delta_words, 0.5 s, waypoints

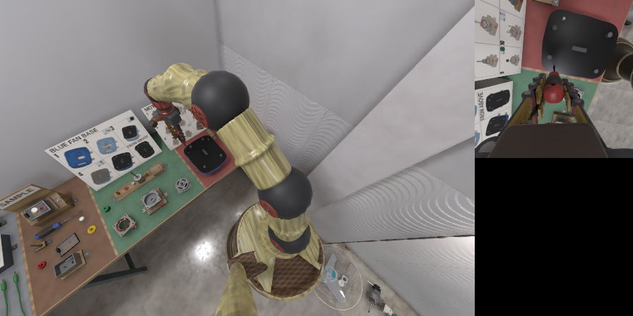R -298 661 511, 0 100 0, 82 1 -58, 30. Camera 1704, 0 87 50, 100 0 0

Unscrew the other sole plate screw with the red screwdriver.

R right 6 down 2 near 2 ccw 70 close 29
